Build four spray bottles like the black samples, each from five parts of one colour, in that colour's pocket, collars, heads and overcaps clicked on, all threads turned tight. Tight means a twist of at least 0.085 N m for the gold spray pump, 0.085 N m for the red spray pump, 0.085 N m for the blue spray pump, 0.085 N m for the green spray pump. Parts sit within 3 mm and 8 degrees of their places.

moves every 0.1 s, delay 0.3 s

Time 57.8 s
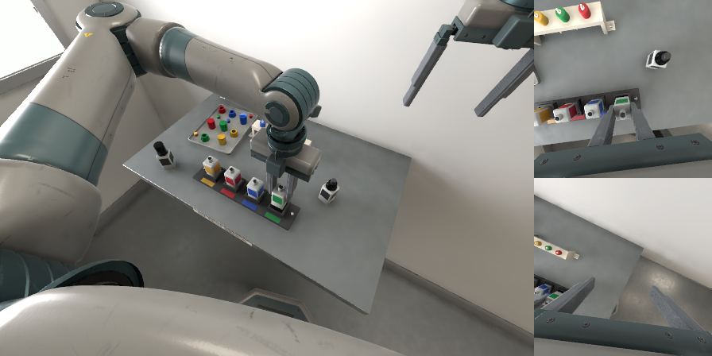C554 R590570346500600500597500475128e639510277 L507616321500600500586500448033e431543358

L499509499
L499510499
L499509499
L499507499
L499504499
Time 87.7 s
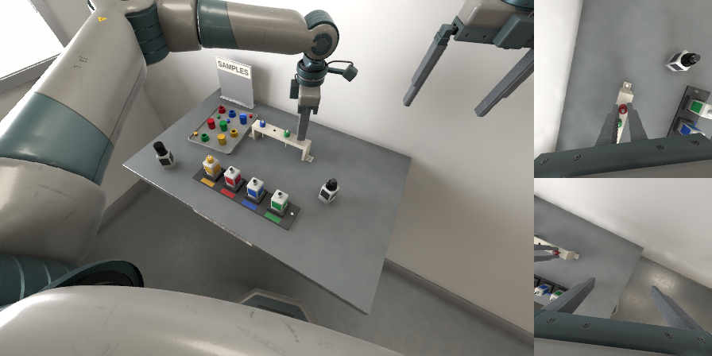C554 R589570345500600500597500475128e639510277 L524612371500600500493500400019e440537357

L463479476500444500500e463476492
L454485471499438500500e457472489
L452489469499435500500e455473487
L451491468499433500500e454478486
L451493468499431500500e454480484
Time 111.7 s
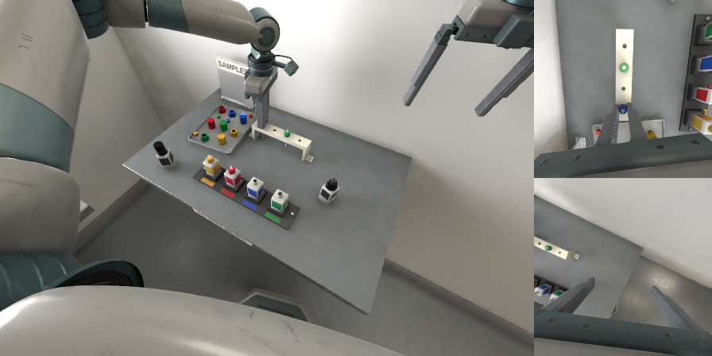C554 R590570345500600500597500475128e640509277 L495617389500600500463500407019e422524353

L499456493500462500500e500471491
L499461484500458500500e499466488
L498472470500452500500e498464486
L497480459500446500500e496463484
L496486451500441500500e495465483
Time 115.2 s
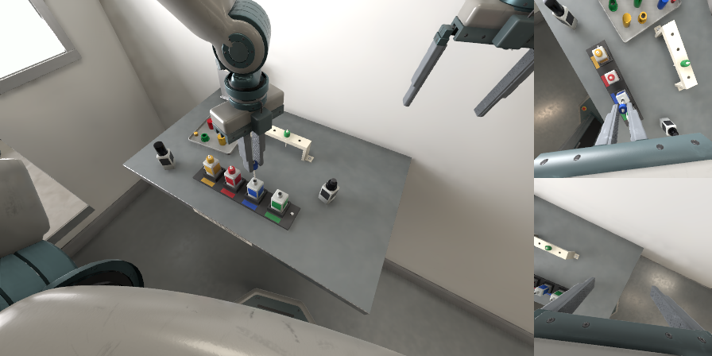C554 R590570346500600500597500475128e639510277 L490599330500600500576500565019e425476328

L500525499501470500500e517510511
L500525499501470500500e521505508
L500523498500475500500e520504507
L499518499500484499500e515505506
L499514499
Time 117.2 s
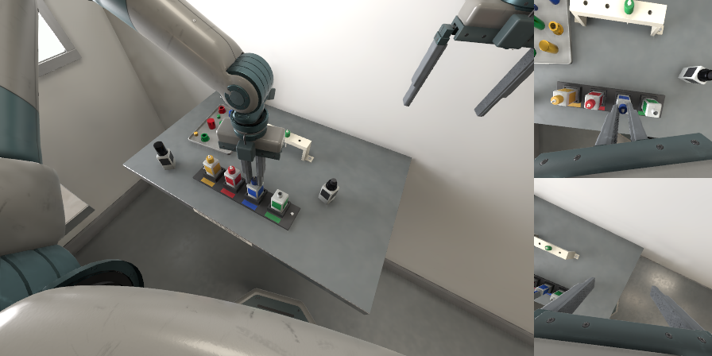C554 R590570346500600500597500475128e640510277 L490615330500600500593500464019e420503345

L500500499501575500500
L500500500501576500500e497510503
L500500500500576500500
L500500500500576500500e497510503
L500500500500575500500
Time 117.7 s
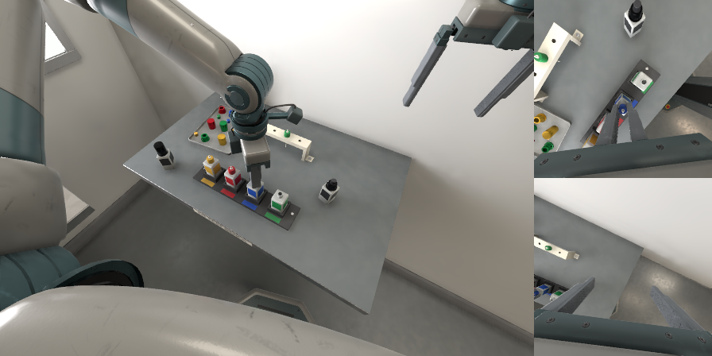C554 R590570346500600500597500475128e640510277 L491615330500600500514500401019e417508347

L500500499501575499500e497509503
L500500499501575499500
L500500499501575499500
L500500500500575500500e497509503
L500500500500575500500
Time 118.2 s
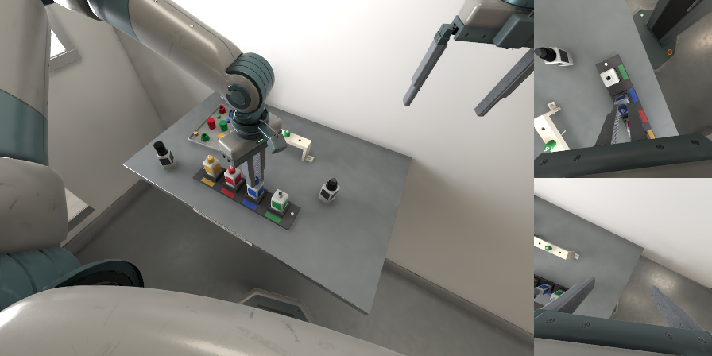C554 R590570346500600500597500475128e640510277 L491615330500600500420500440019e416511348

L500500499500576500500
L500500499501576500500e498507502
L500500499501574499500
L500500499500564500500
L500499499500551500500
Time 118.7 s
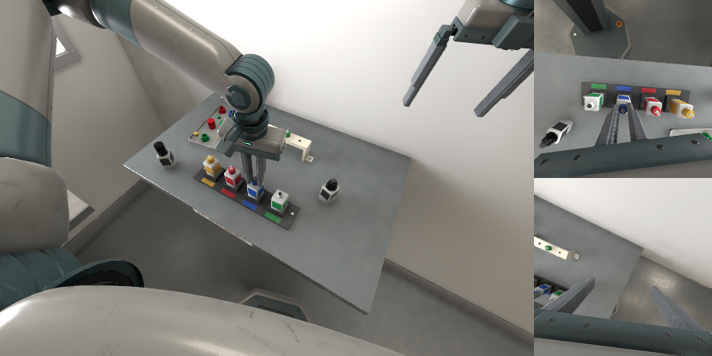C554 R590570346500600500597500475128e640510277 L491615330500600500409500541019e415515349

L500499499500532500500
hold
hold
hold
hold
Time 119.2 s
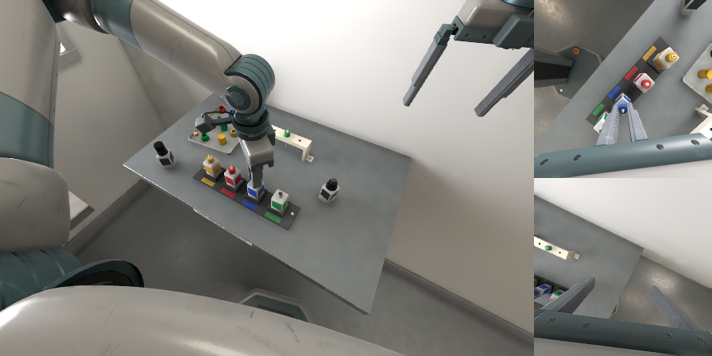C554 R590570346500600500597500475128e640510277 L491615330500600500470500595019e414517350

L500500499500500500512
hold
hold
L499499499
L499499499500497499500
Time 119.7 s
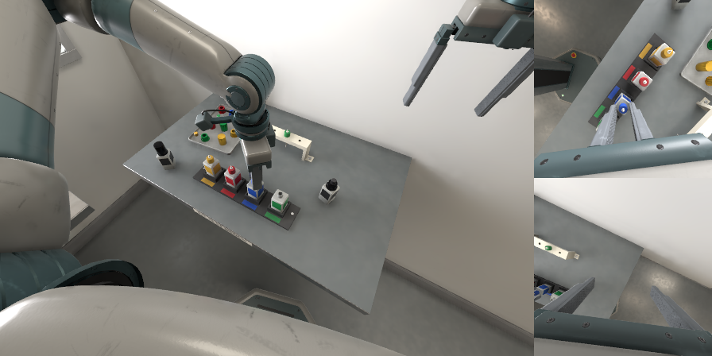C554 R590570346500600500597500475128e640510277 L491615330500600500475500597031e414517350

L499499499500484499500e499498499
L499499499500467500500
L499499499500448500500e502494499
L500499500500435500500
L499499500500428500500e502493498
L499499500500425500500
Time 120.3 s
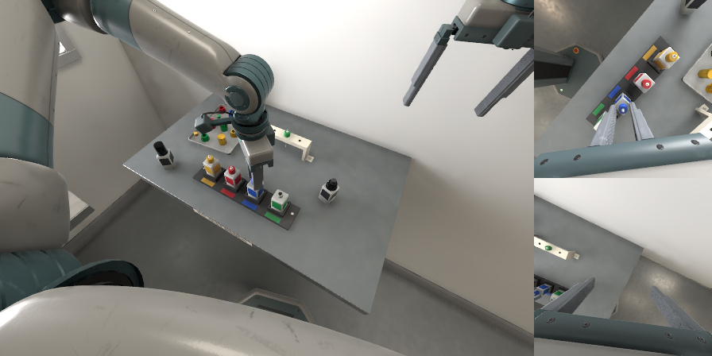C554 R590570346500600500597500475128e640510277 L491615330500600500461500592031e414517350

L499499499500424500500e503492498
L500499499500424500500
L499500499500424500500e504492498
L499500499500424500500
L499499499501424500500
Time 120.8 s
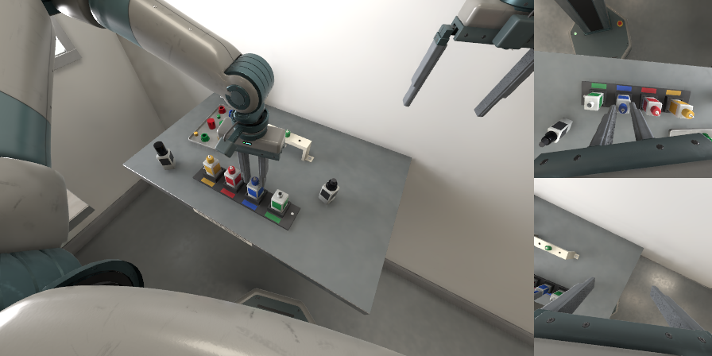C554 R590570346500600500597500475128e640510277 L491615330500600500402500519031e415514349

L499499498500424500500e504492498
L499499499500424500500
L499499499500424500500
L500499499500424500500e505493498
L499500499500424500500
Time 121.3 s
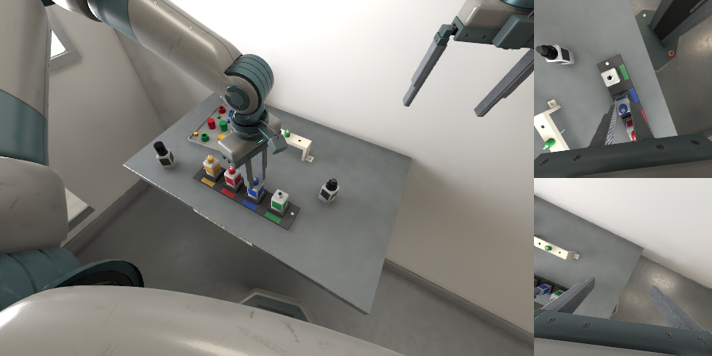C554 R590570346500600500597500475128e640510277 L491615330500600500436500423031e416511348

L499500499500424500500e506490497
L500499499500424500500
L500499499500424500500e505489497
L500499498500424500500
L500499499500424499500e506490496
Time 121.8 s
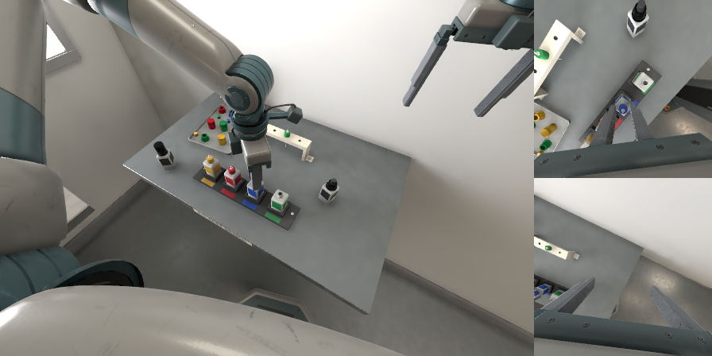C554 R590570346500600500597500475128e640510277 L490615330500600500538500407031e418507347

L499499499500426499500
L499499499500435499500
L499499499500448500469
L499499499500468500500e505495498
L500500499500484500500
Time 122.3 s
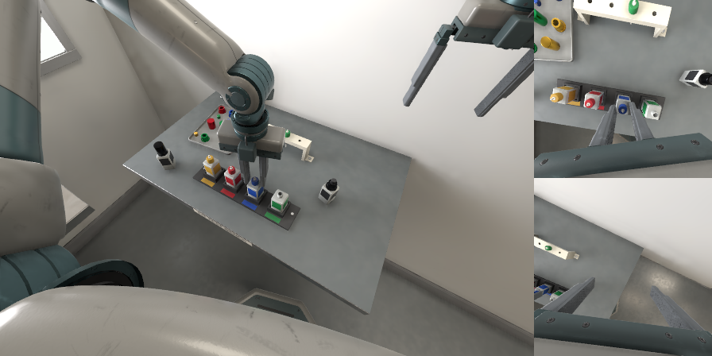C554 R590570346500600500597500475128e640510277 L491615330500600500599500489031e420502345

hold
L500500499500501500500
L499500499500516500500
L499500499500532500500
L499500499500551500500
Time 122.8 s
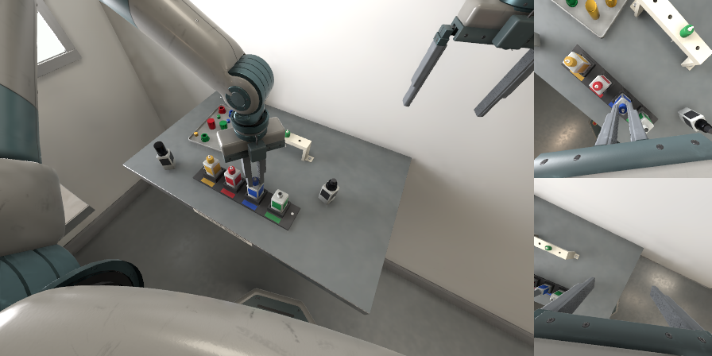C554 R590570346500600500597500475128e640510277 L491615330500600500594500535019e422500344

L499500499500563500500e495511504
L499500499500570500500
L499500499500573500500
L499500499500574500500e495511504
L499500500500574500500
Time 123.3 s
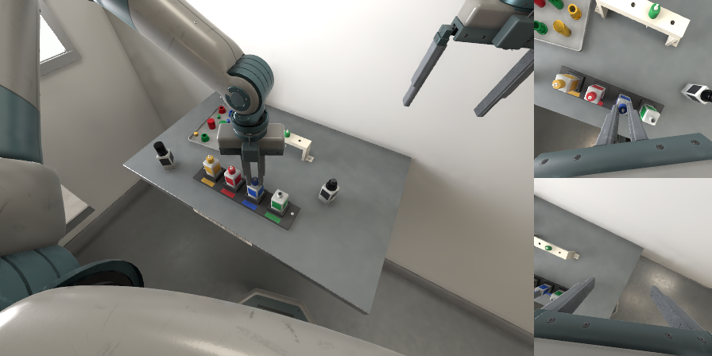C554 R590570346500600500597500475128e640510277 L491615330500600500599500489019e420503345

L500500500500574500500
L500500500501574500500e497510504
L500500500501575500500
L500500500501575500500
L500500500500575500500e498509503
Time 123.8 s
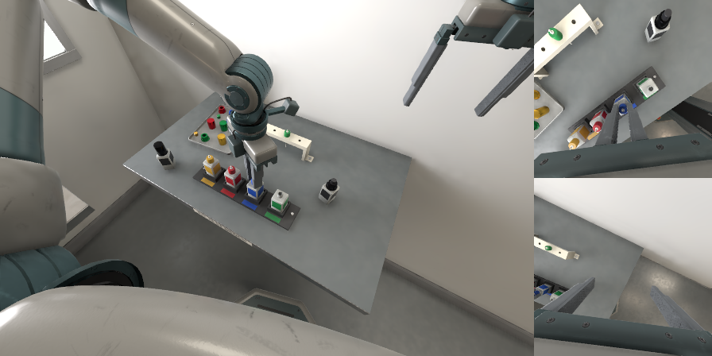C554 R590570346500600500597500475128e640510277 L490615330500600500541500409019e418507347

L500500500500574500500
L500500500500574499500
L500500499501574499500e496510503
L500500499501574499500
L500500499501574500500e499508503
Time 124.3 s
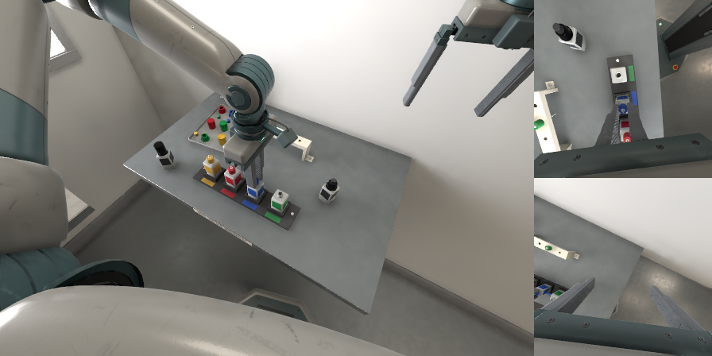C554 R590570346500600500597500475128e640510277 L491615330499600500441499419019e417510348

L500500499500574500500
L500500499500575500500e498507502
L500500499500575500500
L500500499500575500500
L500500499500574500500e497509503
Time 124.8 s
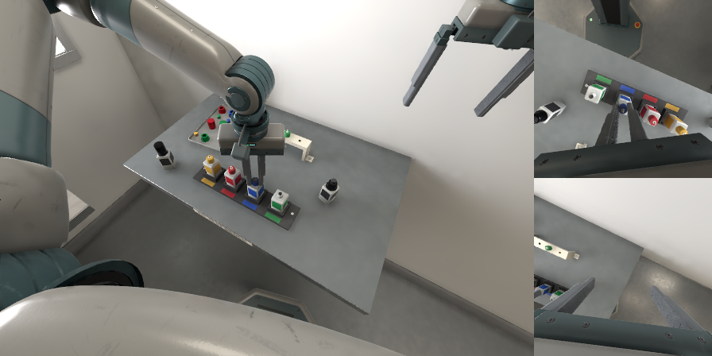C554 R590570346500600500597500475128e640510277 L491616330500600500401500511019e416514349

L500500499500572500500
L500500499500563499500e497505501
L500500499500550499500
L500500499500532500500
L500500499500516500500
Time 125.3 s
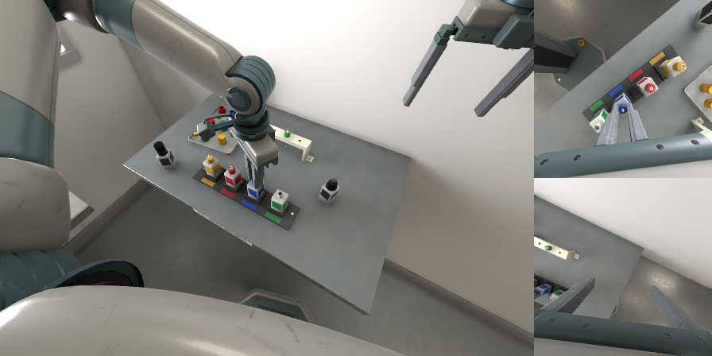C554 R590570346500600500597500475128e640510277 L491616330499600500460500592019e415517350

hold
hold
hold
L499500499500500499512
hold
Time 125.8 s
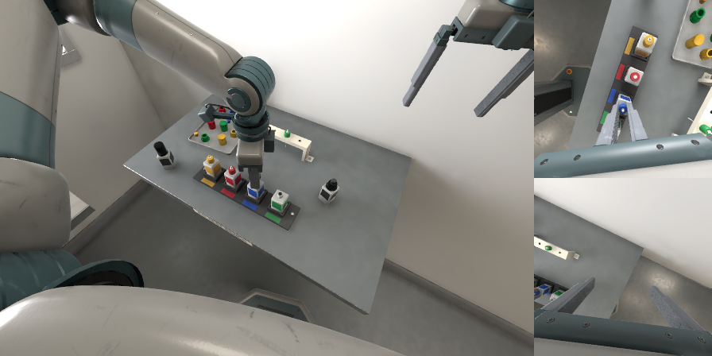C554 R590570346500600500597500475128e640510277 L491616330500600500505500600019e415518350

hold
L500499499500500500500
L500499499500497500500
L500499499500484500500
L499499499500467500500
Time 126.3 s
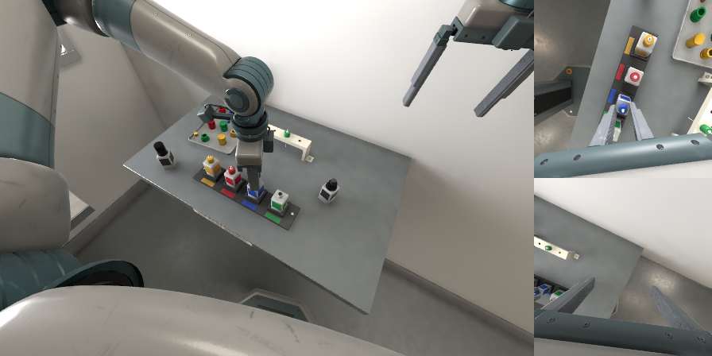C554 R590570346500600500597500475128e640510277 L491616330500600500505500600031e414518350

L499499499500448500500e502496499
L499499499500435500500
L500499499500427500500e504492498
L499499499500424500500
L499499500500423500500
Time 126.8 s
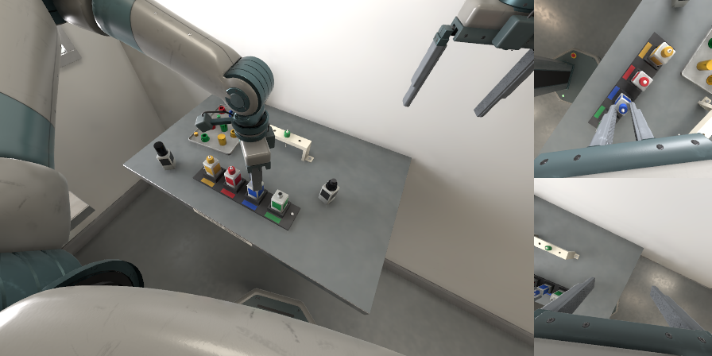C554 R590570346500600500597500475128e640510277 L491616330500600500467500594031e414518350

L499499500500423500500e502495499
L499500499500423500500
L499500499500424500500e504491498
L499500499500424500500
L499499499500424500500
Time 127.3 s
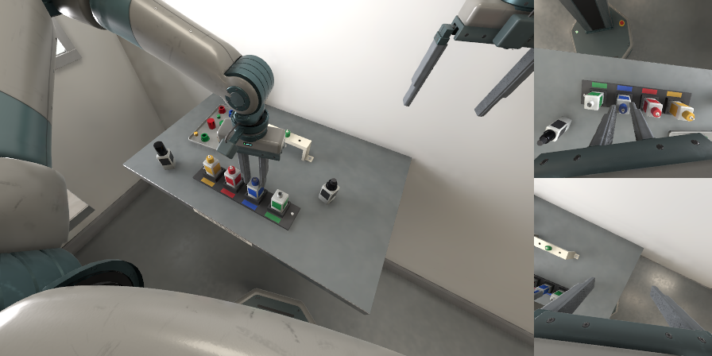C554 R590570346500600500597500475128e640510277 L491616330500600500401500516031e415515349

L499499499500423500500e504492498
L499499499500425500500
L499499499500435500500
L500499499500448500469
L499499499500467500500
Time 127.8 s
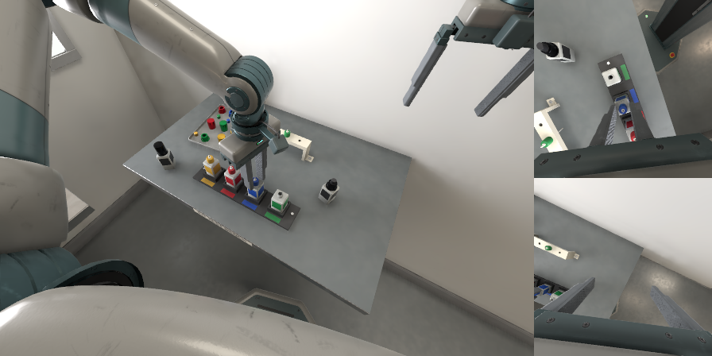C554 R590570346500600500597500475128e640510277 L491616330500600500439500421031e416512348

hold
hold
L500500499500501500500
L500500499500516500500e501500500
L500500499500534500500
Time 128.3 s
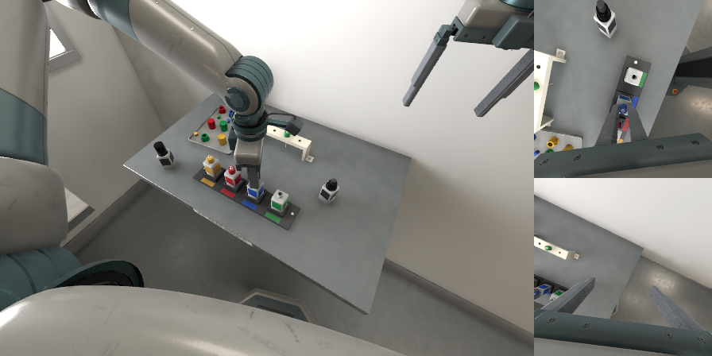C554 R590570346500600500597500475128e640510277 L491616330500600500493500400019e417510348

L499500499500553500500
L499500499500565500500e497508503
L500500499500572500500
L500500499500575500500
L500500499500577500500e498509503
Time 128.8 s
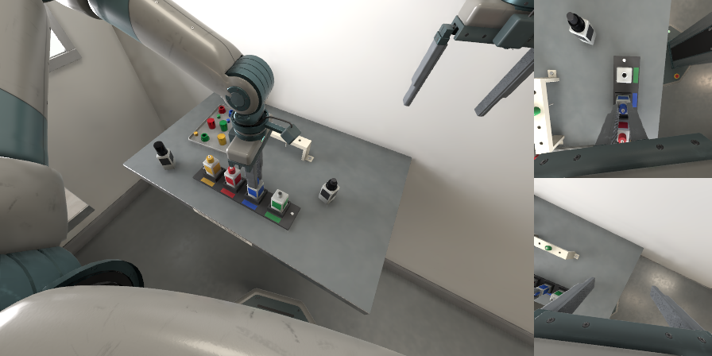C554 R590570346500600500597500475128e639510277 L491616330500600500456500410019e417510348

L500500499500577500500
L500500499500577499500e498506501
L500500499500577499500
L500500499500577499500
L500500499500577500500e497509503
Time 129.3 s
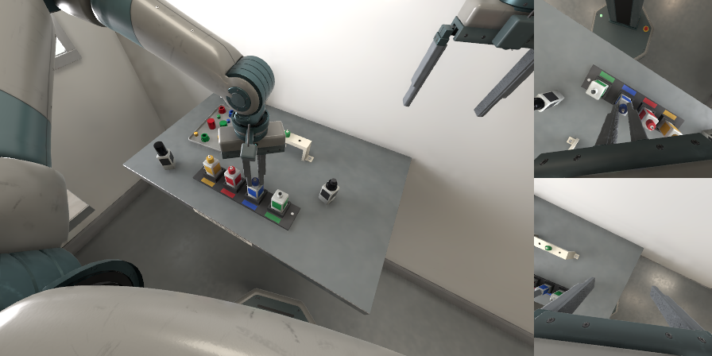C554 R590570346500600500597500475128e640510277 L491616330499600500400499495019e416513349

L500499499500577500500
L500499499500575500500e498507502
L500499499500565500500
L500500499500553499500
L499500499500533499500
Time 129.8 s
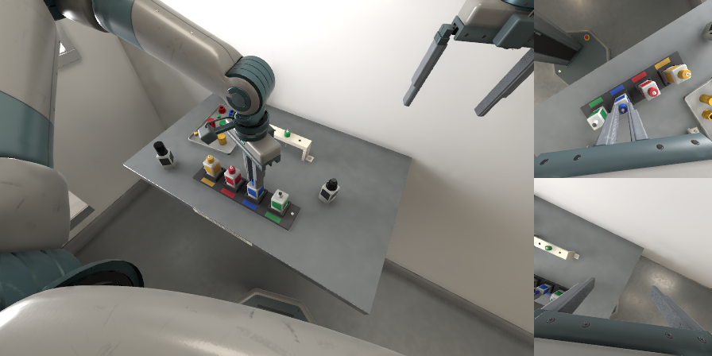C554 R590570346500600500597500475128e640510277 L491616330499600500448500586018e415516350

L499500499500518500500
hold
hold
hold
hold
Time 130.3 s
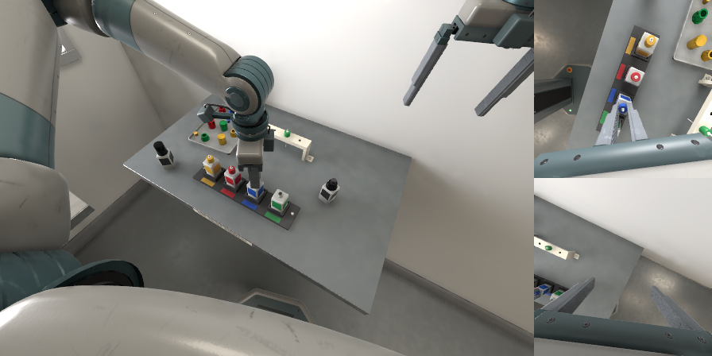C554 R590570346500600500597500475128e640509277 L491616330500600500504500600019e414518350

L499500499500501500512
hold
hold
L500499499
L500495499
L500490499e498492498
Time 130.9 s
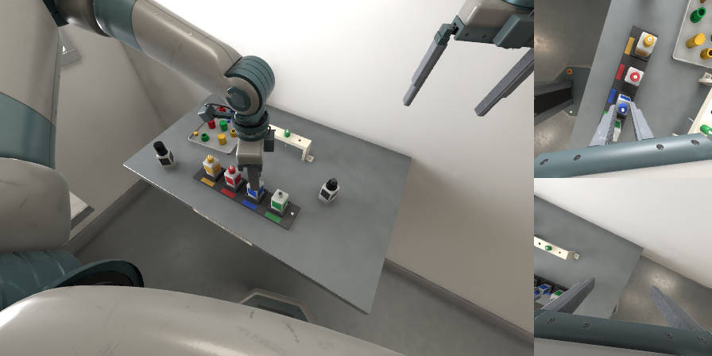C554 R590570346500600500597500475128e640509277 L491616330500600500505500600031e414518350

L501483501500496499500e498487495
L503477505500490499500e497484494
L507476515500476500503e501485495
L513480528500460500500e507487497
L518486538500445500500e513489499
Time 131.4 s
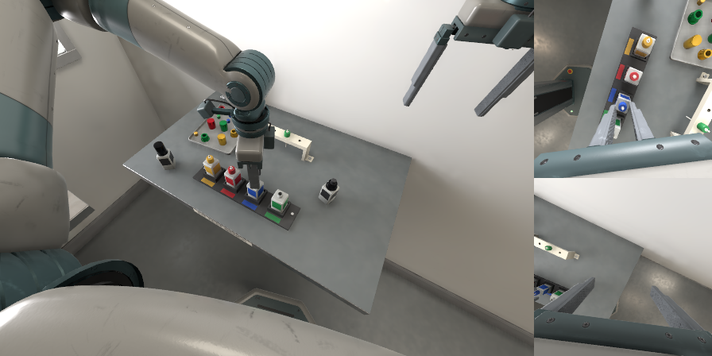C554 R590570346500600500597500475128e640510277 L491613330500600500503500600031e414517349

L521491542500436500500e518492501
L521494542500431500500e520493502
L521495541501430500500e523493502
L520496540501429500500e524493502
L519497540501429500500e526493502
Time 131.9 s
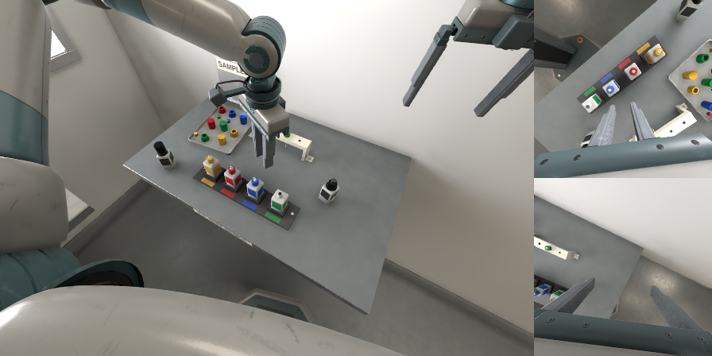C554 R590570346500600500597500475128e640510277 L497606343500600499443501582034e416511348

L520498540501429500500e527493502
L520499541501429500500e529494502
L521500542501431500500e532497502
L521501543501433500500e533499502
L518505538501441500500e532503503
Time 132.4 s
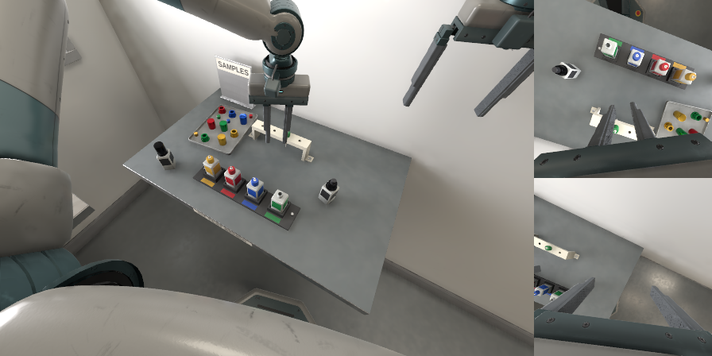C554 R590570346500600500597500475128e640510277 L506605360500600499400500495034e426508349

L514509530501453500500e526506504
L509512519501469500500e519508504
L504511510501482499500
L501508503
hold
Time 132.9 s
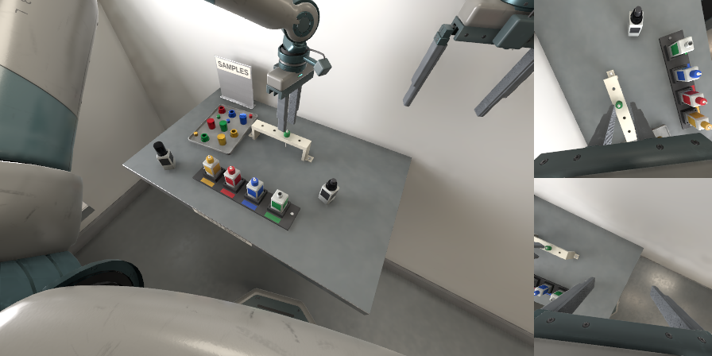C554 R589570345500600500597500475128e639510277 L513607375500600499437499422034e438507349

hold
hold
hold
hold
L499502499
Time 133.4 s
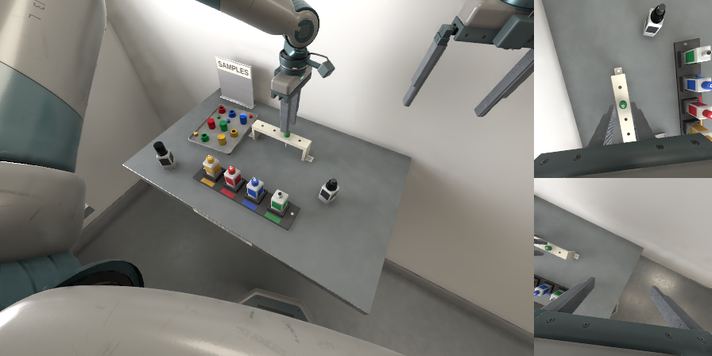C554 R590570345500600500597500475128e639510277 L514610377500600500446500416034e440508350

L499505499
L499511499
L499514499
L499515499
L499513499e502514505
L499509499e500516506
L499506499e499516506
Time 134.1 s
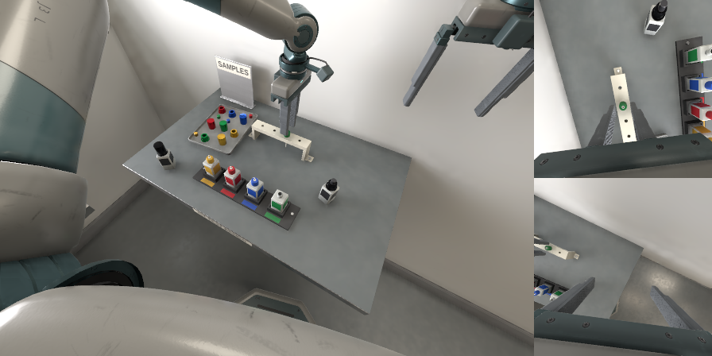C554 R590570345500600500597500475128e639510277 L514613377500600500446500416034e441510351

Le498511504
L499501500501500500466
hold
hold
hold
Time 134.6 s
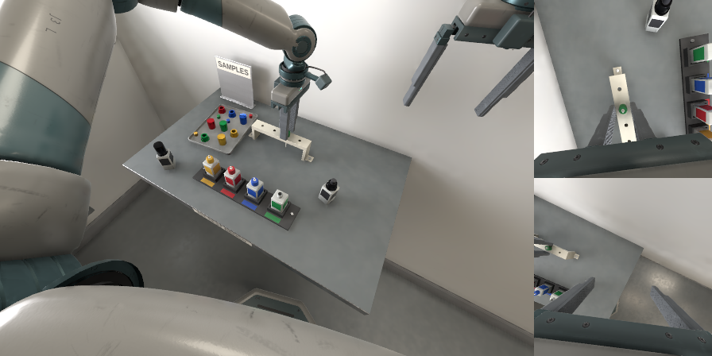C554 R589570345500600500597500475128e639509277 L514617377500600500446500416034e440515352

L499498499
L499493499500499500500
L499484499500495500500
L499469499500482500500
L499457498500468500500
